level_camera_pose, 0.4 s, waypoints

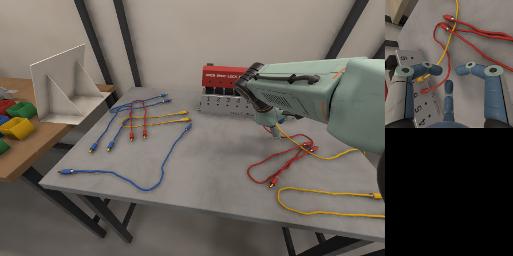R 301 370 430, 58 78 23, -73 63 -28, 28, tips 0 -22 133, 19 11 132, -19 11 133. Base. Camera 1318, 0 66 75, 100 0 0
R575593358558578523427563472028t500500500i500500500m500500500 B500500500

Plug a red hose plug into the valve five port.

Rt500501500i500499500 B486441500
